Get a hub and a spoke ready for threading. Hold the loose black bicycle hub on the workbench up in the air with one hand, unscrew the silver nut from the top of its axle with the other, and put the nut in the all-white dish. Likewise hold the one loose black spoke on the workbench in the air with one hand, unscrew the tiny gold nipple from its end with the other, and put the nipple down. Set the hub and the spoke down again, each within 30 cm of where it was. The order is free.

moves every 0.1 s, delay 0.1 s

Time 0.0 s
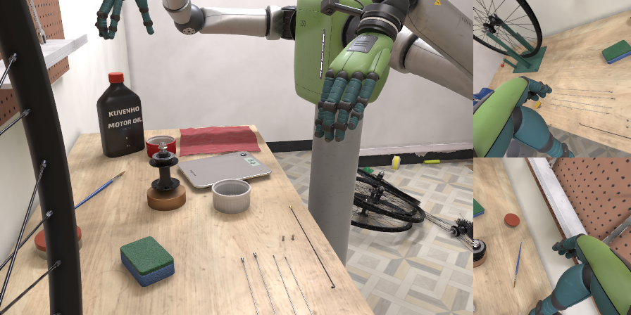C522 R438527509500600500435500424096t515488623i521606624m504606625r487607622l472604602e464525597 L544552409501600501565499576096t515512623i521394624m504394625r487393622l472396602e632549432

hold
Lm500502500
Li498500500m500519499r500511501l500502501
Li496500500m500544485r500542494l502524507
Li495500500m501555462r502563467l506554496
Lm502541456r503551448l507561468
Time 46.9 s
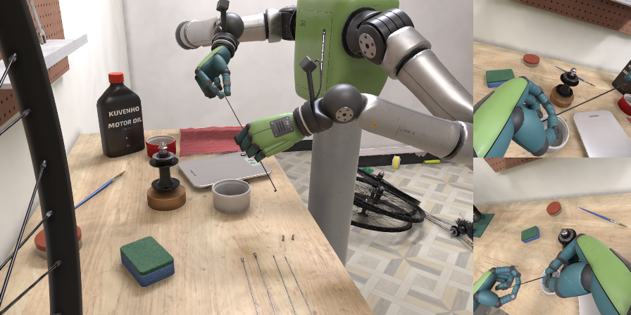C522 R494558486541555427409524466000t515538625i516554626m507543571r490541564l478540557e464538605 L509580460463564567588501548000t518461606i519449608m507456568r490458560l478460554e629576444

R501500500475467544500e504521533
R500500500475468543500e505518526
R499500500475468542500
R499500501475467543500
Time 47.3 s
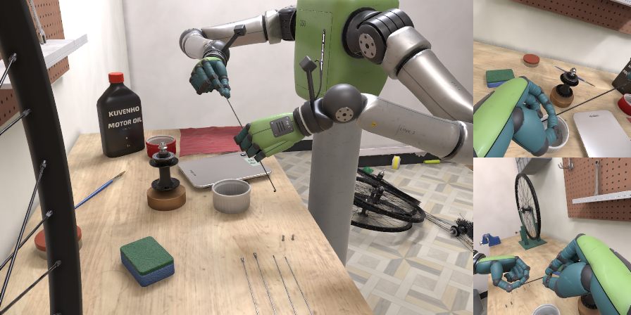C522 R494558486541555427453445431000t515538625i516554626m507543571r490541564l478540557e465547620 L509580460463564567588501548000t518461606i519449608m507456568r490458560l478460554e629576444

R499501500475467544500
R499501500475467543500
R500500500475467542500
R500500500475468542500
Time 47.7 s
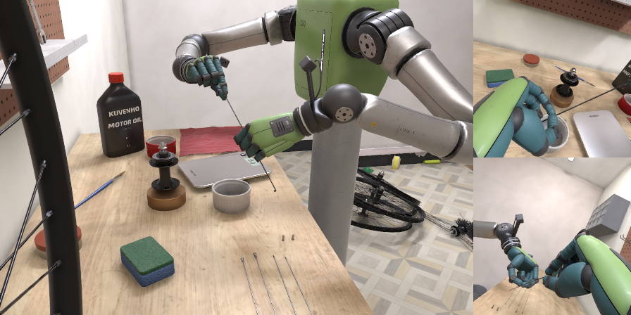C522 R494558487541555427523417449000t515538625i516554626m507543571r490541564l478540557e466550617 L509580460463564567588501548000t518461606i519449608m507456568r490458560l478460554e629576444

R500500500475468543500
R500500500476467543500
R500499499476467544500
R500499499476467544500
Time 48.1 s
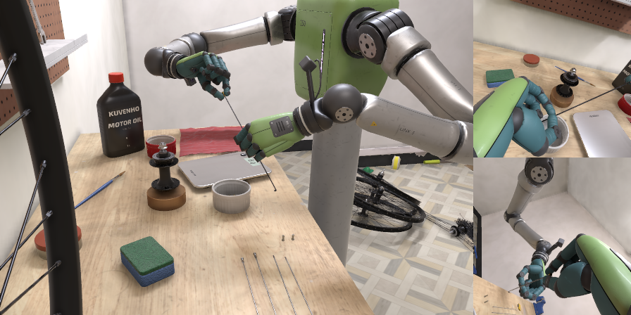C522 R494559487541554426587452513000t515538625i516554626m507543571r490541564l478540557e466545597 L509580460463564567588501548000t518461606i519449608m507456568r490458560l478460554e629576444

R501499500477468543500
R501499500477468543500t501503499
R501499499477468543500
R500499499476468543500
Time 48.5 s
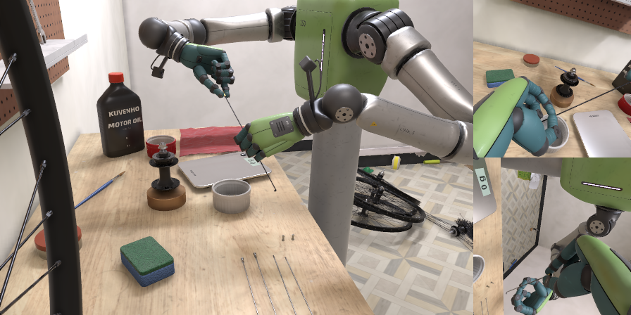C522 R494558487541554427577523560000t515539624i516554626m507543571r490541564l478540557e467532586 L509580460463564567588501548000t518461606i519449608m507456568r490458560l478460554e629576444

R500500500476467544500
R501500500476467544500
R500500500476468543500
R500500500476468543500e498477516
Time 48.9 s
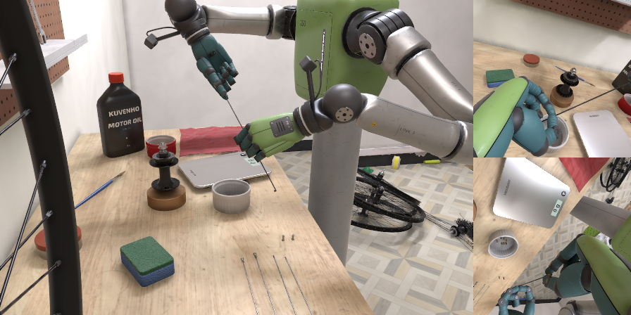C522 R494558487542554427519573565000t515539624i516554626m507543571r490541564l478540557e467524586 L509580460463564567588501548000t518461606i519449608m507456568r490458560l478460554e629576444

R500500500476468544500
R500499500478470540500t500502499i500498499
R500499501485481526500t500501500i500499500
R500500501494493511500t500499500i500501500
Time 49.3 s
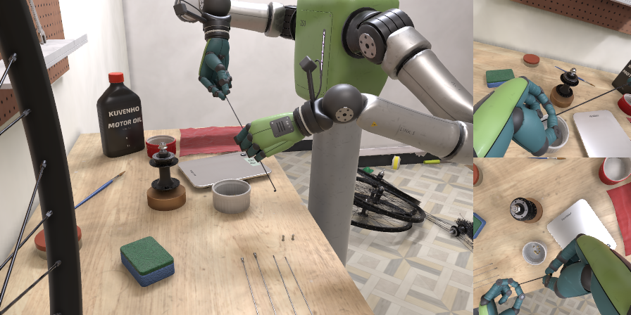C522 R494558487542555427444578527000t515538624i516554626m507543571r490541564l478540557e465516596 L509580460463564567588501548000t518461606i519449608m507456568r490458560l478460554e629576444

R499500500500500501500t500499500i500501500
R499500500504505494500t500498500i500502500
R499499501512516479500t500498500i499505500
R499499501520527464500t500496500i498510500
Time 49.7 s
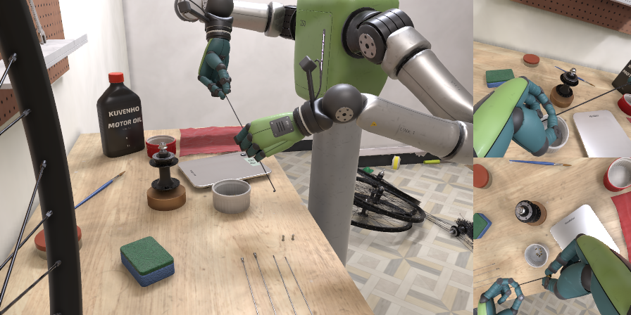C522 R494558487541555427450580533000t515536625i517553626m507543571r490541564l478540557e466516595 L509580460463564567588501548000t518461606i519449608m507456568r490458560l478460554e629576444

R500499500523531458500t500495500i498512499m500500502r500500501l500500501
R500499500524532456500t500498500i499506499r500500502
R500499501524532456500t500501500i500501500m500500502
R500500501524532457500i500498500l501500501
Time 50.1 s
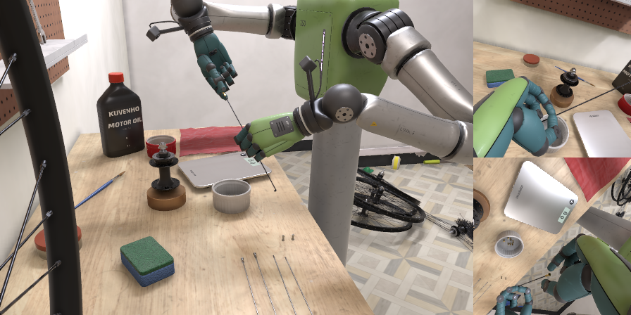C522 R494558487541555427535564568005t515532625i515562626m507543573r490541565l478540558e467524587 L509580460463564567588501548000t518461606i519449608m507456568r490458560l478460554e629576444

R499500501524532457500
R499499500524532457500r500499501
R499499501524532456500l500499501
R499499501524532457500e497528523
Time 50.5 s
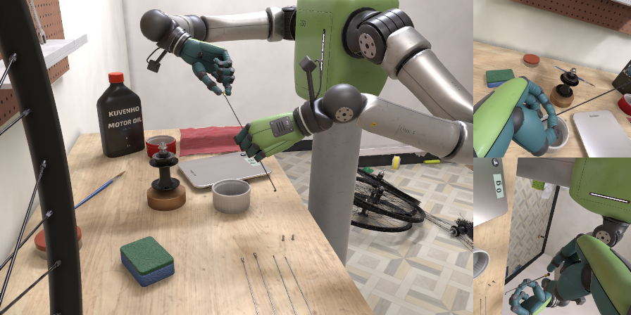C522 R493557488541555427588498548003t515533625i516560625m507543574r490540566l479540559e466536589 L509580460463564567588501548000t518461606i519449608m507456568r490458560l478460554e629576444

R499499501523532457500e497527531
R499500502524533456500
R500500502524532457500
R500499501524532457500
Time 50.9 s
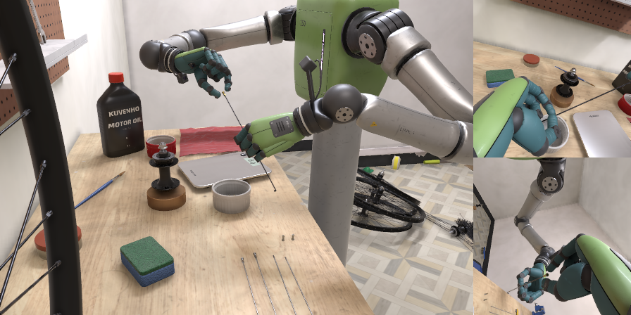C522 R493557488541555427580440500003t515533625i516560625m507543574r490540566l478539560e465545599 L509580460463564567588501548000t518461606i519449608m507456568r490458560l478460554e629576444

R500499501523532457500
R500500502523533457500
R500500502524533457500
R500499502525533457500
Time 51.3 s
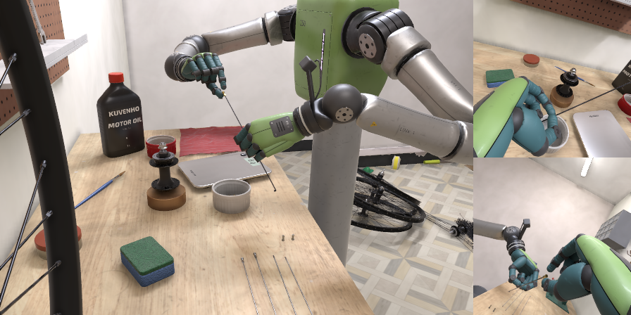C522 R493557488542554427516417447003t515533625i516560625m507543574r490540566l478539560e466551616 L509580460463564567588501548000t518461606i519449608m507456568r490458560l478460554e629576444

R501499501524532457500
R501500501524532458500
R500501501525533458500
R500500501525532458500e495478481
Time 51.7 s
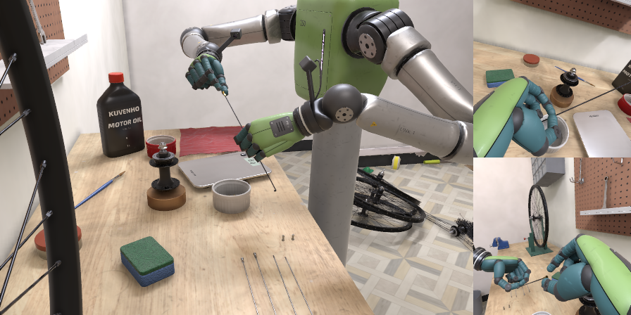C522 R493556489542554427440456433003t515533625i516560625m507543574r490540566l478539560e465545622 L509580460463564567588501548000t518461606i519449608m507456568r490458560l478460554e629576444

R500500501525532457500e495474473
R500499501525532458500e496473468
R500499501526532458500e498475465
R500499501526532458500e501479464
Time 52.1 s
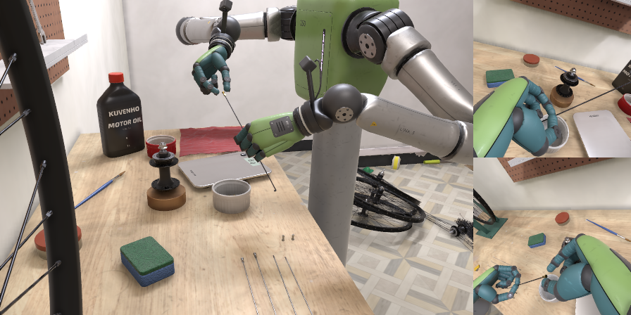C522 R492556489542554427409528469003t515533625i516560625m507543574r490540566l478539560e463536612 L509580460463564567588501548000t518461606i519449608m507456568r490458560l478460554e629576444

R500499500525532458500e502484466
R500498500523530460500e503490470
R500498499515519474500
hold
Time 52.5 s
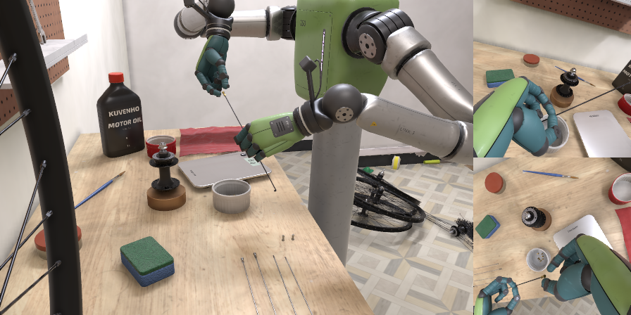C522 R492556490541555427443578526003t515533625i516560625m507543574r490540566l478539560e464529597 L509580460463564567588501548000t518461606i519449608m507456568r490458560l478460554e629576444

hold
hold
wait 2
R502501496
R504503492t500504500i500497500
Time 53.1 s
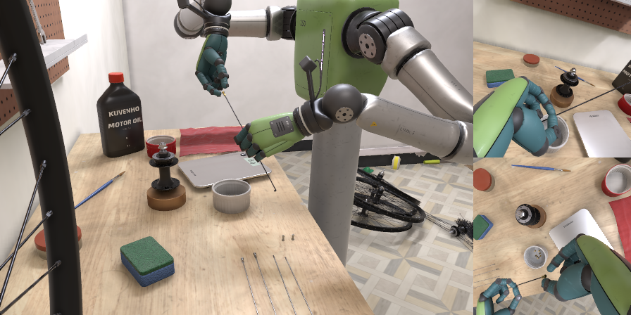C522 R492556490541555427444578527003t515533625i516560625m507543574r490540566l478539560e464529596 L509580460463564567588501548000t518461606i519449608m507456568r490458560l478460554e629576444

R504505492t500506500i500495500
R503504495t500506500
R501502497t500506500i501495500
Rt500505500i501495500
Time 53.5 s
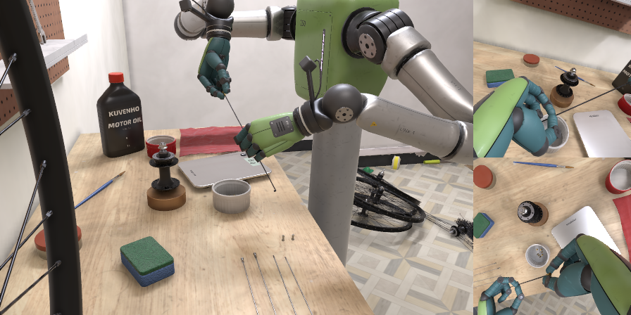C522 R494558487541555427444578527000t515539625i516556626m507543574r490540566l478539560e465529593 L509580460463564567588501548000t518461606i519449608m507456568r490458560l478460554e629576444

Rt500504499i500497499r500500499
Rm500500499r500501498l501500499
Rt501503498m500500498l501501498
Rr500501498
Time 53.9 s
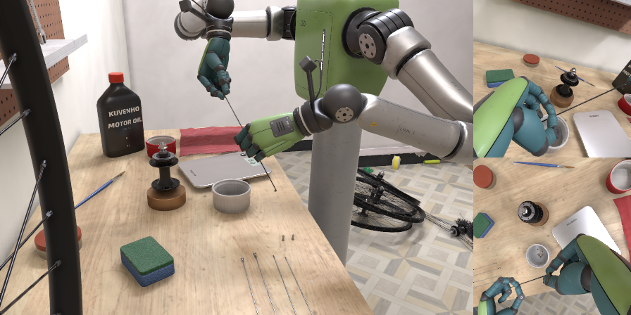C522 R494558487541555427444578527000t515540625i516555626m507543573r490540565l479539559e465529593 L509580460463564567588501548000t518461606i519449608m507456568r490458560l478460554e629576444

R500500500499498503500
R500500500490487518500
R500500500480474534500
R500500501476468541500e496509532
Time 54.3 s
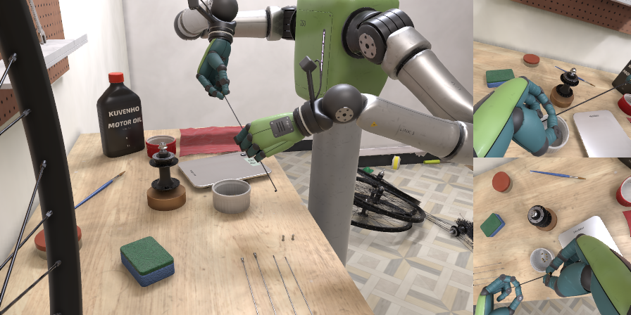C522 R494558486541555427422563503000t515540624i516555626m507543572r490541564l479540558e464531598 L509580460463564567588501548000t518461606i519449608m507456568r490458560l478460554e629576444

R500500501475467544500e497513535
R500500500475468543500e499519535
R501500500475468543500e501523534
R500500501475468543500
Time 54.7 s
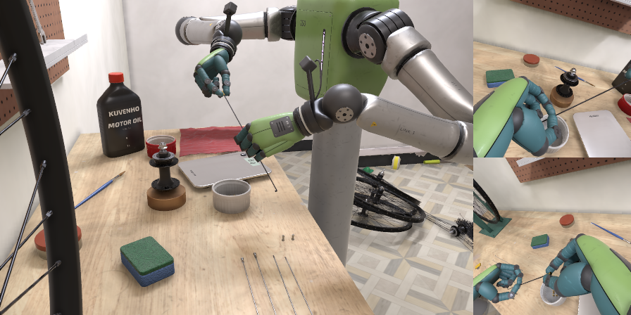C522 R494558486541555427412505453000t515540624i516555626m507543572r490541564l479540558e463535609 L509580460463564567588501548000t518461606i519449608m507456568r490458560l478460554e629576444

R500500501475468543500
R499500500475467543500
R499500500475467544500
R499500500475467543500
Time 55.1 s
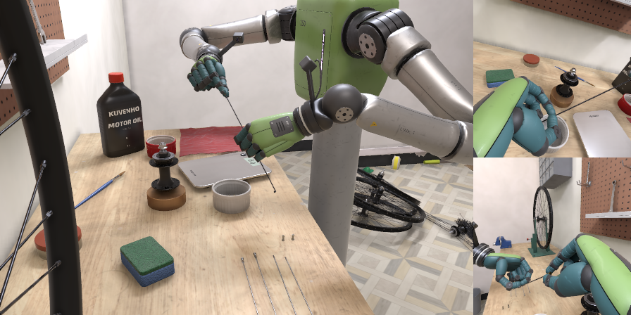C522 R494557486541555428462438431000t515540624i516555626m507543572r490541564l479540558e465545620 L509580460463564567588501548000t518461606i519449608m507456568r490458560l478460554e629576444

R500501501475467543500
R500501500475467543500
R499500500475467543500
R499500500475467543500
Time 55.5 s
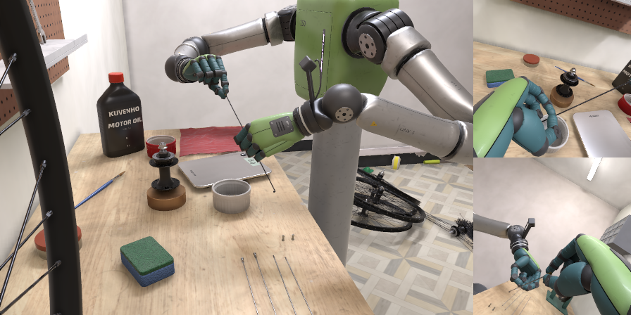C522 R494558487541555427542418461000t515540624i516555626m507543572r490541564l479540558e466552614 L509580460463564567588501548000t518461606i519449608m507456568r490458560l478460554e629576444

R500499500476467543500
R501499500476467543500
R501499499476467543500
R500499499476467543500
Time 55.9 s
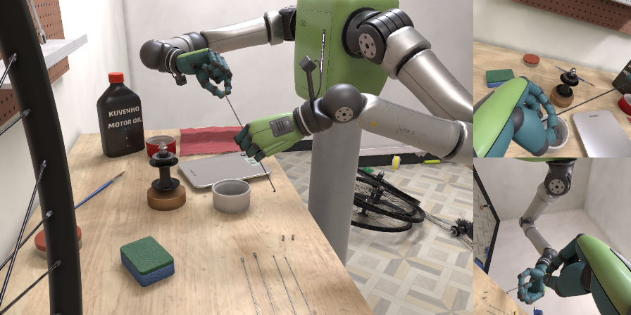C522 R494558487541554427589460520000t515540624i516555626m507543572r490541564l479540558e466547597 L509580460463564567588501548000t518461606i519449608m507456568r490458560l478460554e629576444

R500499500476467544500
R501499500476467544500
R501500500477468543500
R500500500477468543500
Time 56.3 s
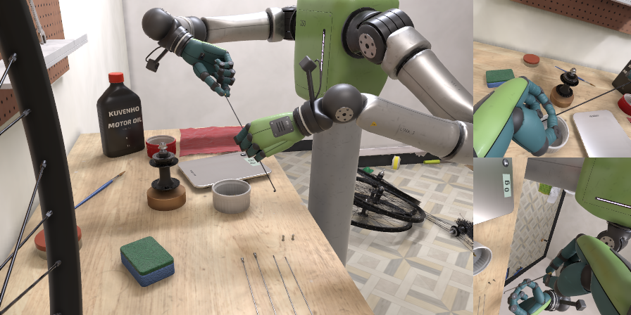C522 R494558487542554427570532564000t515540624i516555626m507543572r490541564l479540558e467534586 L509580460463564567588501548000t518461606i519449608m507456568r490458560l478460554e629576444

R500500500476468544500
R500500500476468543500
R500500500476468543500
R500500500475467544500
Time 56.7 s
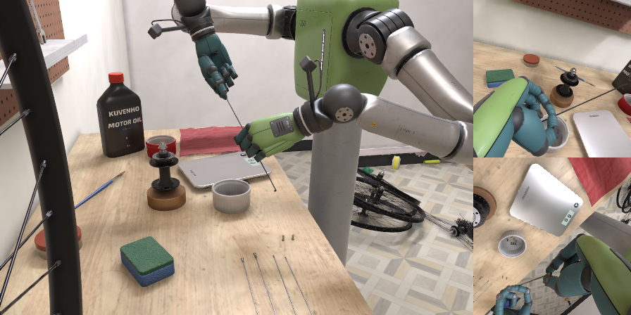C522 R494558487541555427498580559000t515540624i516555626m507543572r490541564l479540558e467523587 L509580460463564567588501548000t518461606i519449608m507456568r490458560l478460554e629576444

R500499500477470540500t500502500
R500499501485480526500t500501500i500499500
R500500500494493511500t500499500i500501500
R499500500500500501500i500501500
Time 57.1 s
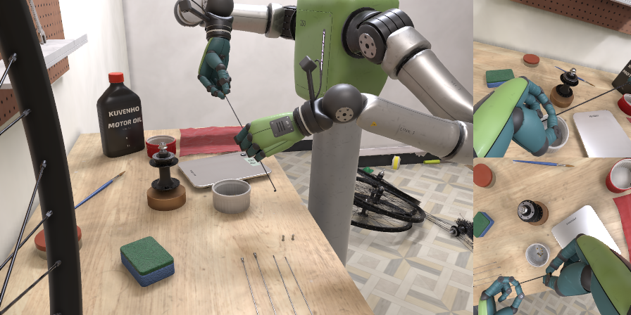C522 R494558487541555427442578525000t515539625i516556626m507543572r490541564l479540558e465519595 L509580460463564567588501548000t518461606i519449608m507456568r490458560l478460554e629576444

R499499501504505494500t500498500i500502500
R499499501512516479500t500497500i499503500
R499500500520527464500t500496500i499504500
R500500500524532457500t500496500m500500501r500500501l500500501
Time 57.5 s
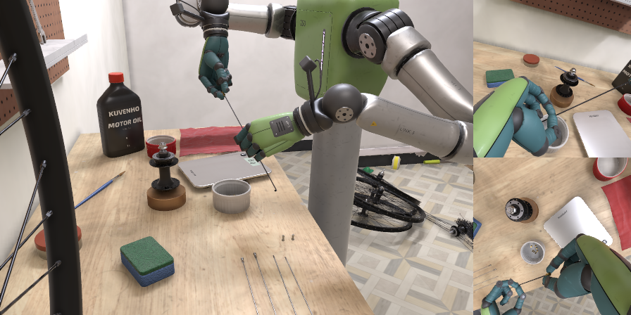C522 R493558487541555427475584549000t515536625i516559626m507543572r490541564l479540558e466521591 L509580460463564567588501548000t518461606i519449608m507456568r490458560l478460554e629576444

R500499501524532457500m500500502
R500499501524532457500r500500502e502516488
R499499500524532456500r500499501l500499501
R499499500524531457500
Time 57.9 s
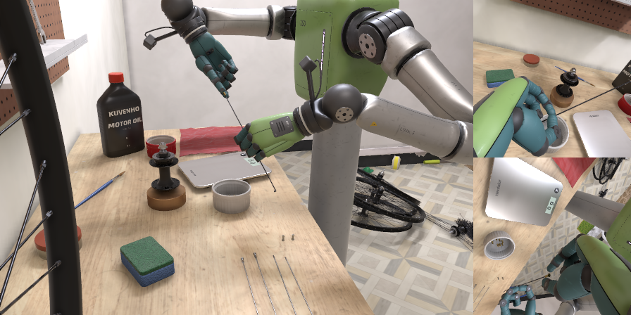C522 R493557487541555427544558568003t515534625i515561626m507543574r490541565l479540559e467526586 L509580460463564567588501548000t518461606i519449608m507456568r490458560l478460554e629576444

R500499501524532457500
R500499501524532457500
R499499502524532457500
R499500501524532457500
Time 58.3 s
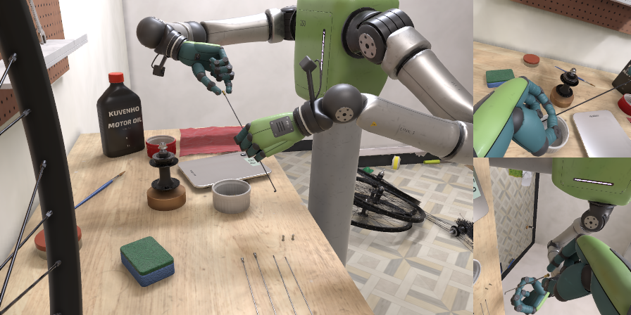C522 R493557488541555428591480537003t515534625i515561626m507543574r490540566l478539559e466541591 L509580460463564567588501548000t518461606i519449608m507456568r490458560l478460554e629576444

R499500501524533457500
R499499502523533458500
R500499502524533457500e501518544
R500499501523532457500e501510542
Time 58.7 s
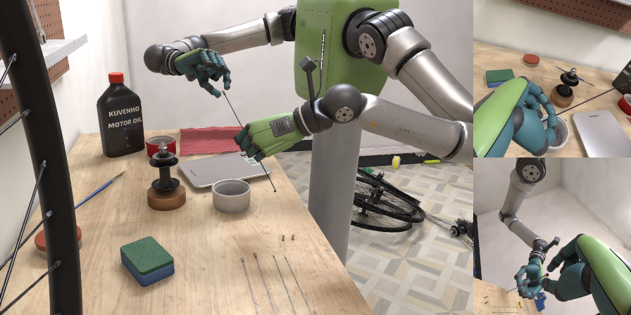C522 R493557488541555428569429485003t515534625i515561626m507543574r490540566l478539559e466550603 L509580460463564567588501548000t518461606i519449608m507456568r490458560l478460554e629576444

R500500501524533456500
R500500502524533457500
R501499502524533457500
R501499501524532458500
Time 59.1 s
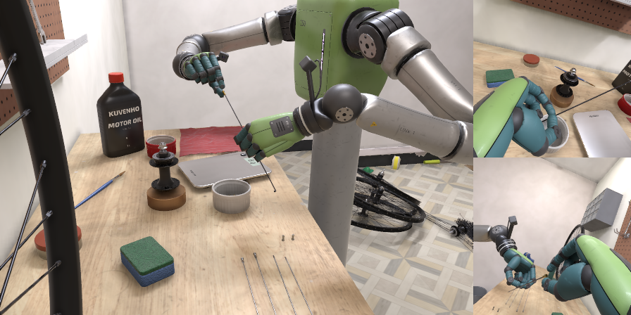C522 R492556488542555427495422438003t515534625i515561626m507543574r490540566l478539559e466551619 L509580460463564567588501548000t518461606i519449608m507456568r490458560l478460554e629576444

R500500501524532458500
R500501501525532458500
R500501502526533457500e495467481
R500500501526533458500e496466474
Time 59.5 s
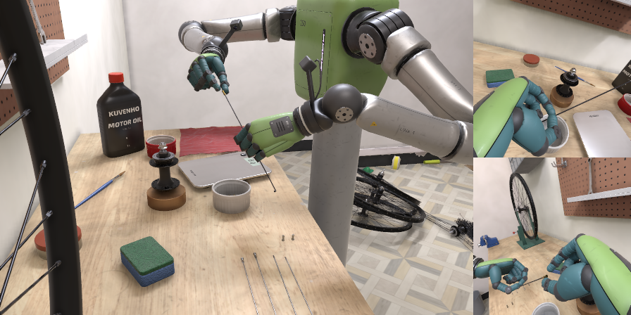C522 R492556489542554427427473438003t515534625i515561626m507543574r490540566l478539559e464539621 L509580460463564567588501548000t518461606i519449608m507456568r490458560l478460554e629576444

R499499501525532458500e498468469
R500499501525532458500e500471467
R500499501525532458500e502477467
R500499500525532457500e503484467
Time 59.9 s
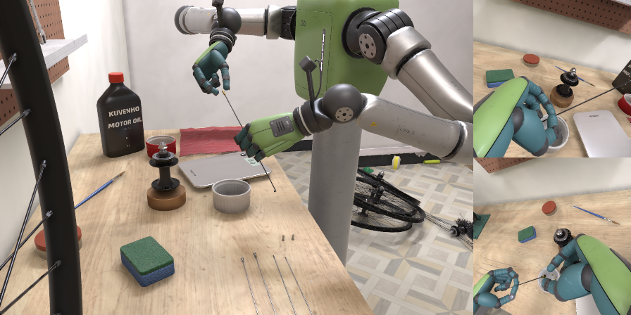C522 R492556490541554427415552491003t515534625i515561626m507543574r490540566l478539559e463525606 L509580460463564567588501548000t518461606i519449608m507456568r490458560l478460554e629576444

R500498500524530460500
R500498499515518476500
R500498499505506491500
hold
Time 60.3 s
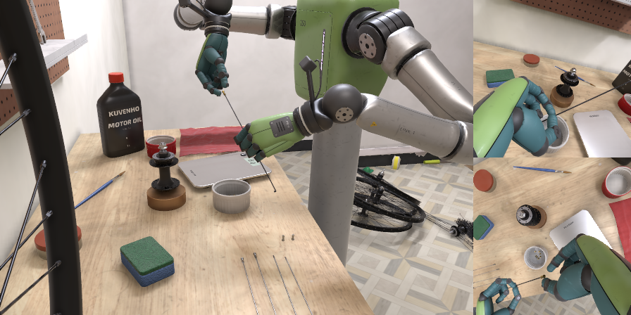C522 R492556490541555427443578527003t515534625i515561626m507543574r490540566l478539559e464522598 L509580460463564567588501548000t518461606i519449608m507456568r490458560l478460554e629576444

R499500500500500500500
R500500498
R502502494501500501500
R504504491t500504500i500496500
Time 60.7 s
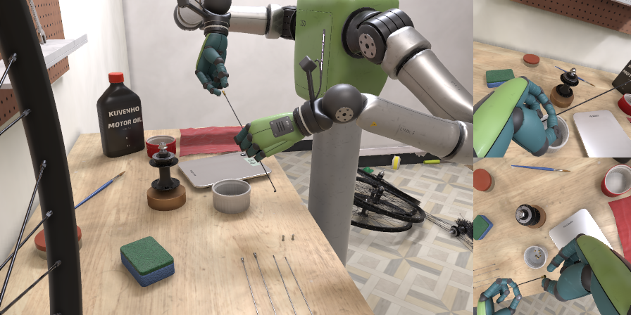C522 R492556489541555427444578527003t515534625i515561626m507543574r490540566l478539559e464522597 L509580460463564567588501548000t518461606i519449608m507456568r490458560l478460554e629576444

R505504491t500506500i501494500
R503504494501500500500i501493500
Rt500506500i501493500
Rt500502499i500496499
